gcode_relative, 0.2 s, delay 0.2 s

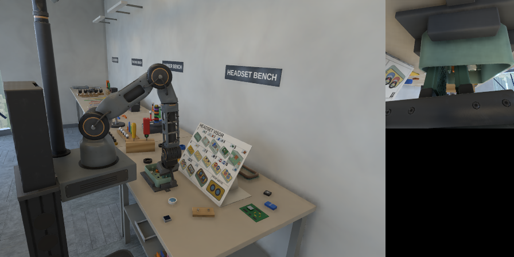R 361 -45 47, 15 49 -86, -99 13 -9, 15. Base. Camera -198 -914 610, 61 74 -29, 78 -63 5

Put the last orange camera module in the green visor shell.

G91 G1 X-0.9 Y0.5 Z-1.0 A0.0 B0.0 C0.0 S12.3
